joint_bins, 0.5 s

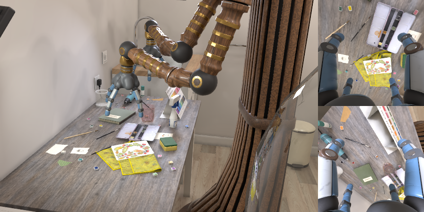R joints -39 32 97 112 -33 -105 -158, 461 -497 242, 0 0 -100, 0 100 0, 195, tips 0 -110 179, 109 0 179, 0 109 179, -109 0 179. L joints 18 13 -53 98 11 -99 93, 560 -20 192, 8 -7 -99, -58 -82 1, 195, tips 0 110 179, 110 0 179, 0 -110 179, -110 0 179. Torso joints 606. Base. Camera 342 1567 749, 3 -95 -33, -100 -4 3

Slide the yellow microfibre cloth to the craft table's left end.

128 128 128 128 128 128 128 255 128 128 128 128 128 128 128 128 128 128 128 128 173 136 80 130 139 129 97 255 128 128 128 128 128 128 128 128 128 128 128 128 128 128 128 128
